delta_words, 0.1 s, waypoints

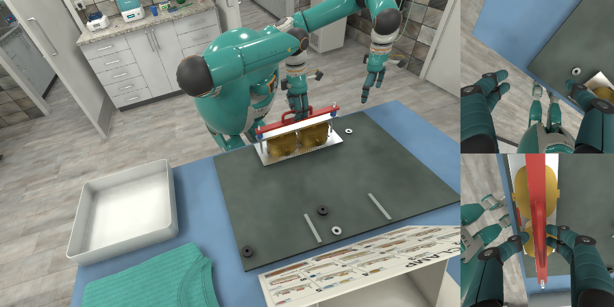R 129 528 688, 1 100 -4, 23 -4 -97, 27, tips 0 -22 145, 12 21 147, -12 22 146. L 411 560 797, -1 100 0, -63 -1 -77, 92, tips 0 55 145, 12 -54 146, -12 -53 147. Base. Camera 686, -13 70 71, 98 18 0

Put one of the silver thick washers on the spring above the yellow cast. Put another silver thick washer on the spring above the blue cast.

R up 7 tipaway 0 close 1t500501501i500500500m500499501 L left 1 down 1 near 1 ccw 1 close 4t500495499i500504500m500503499 B500500499
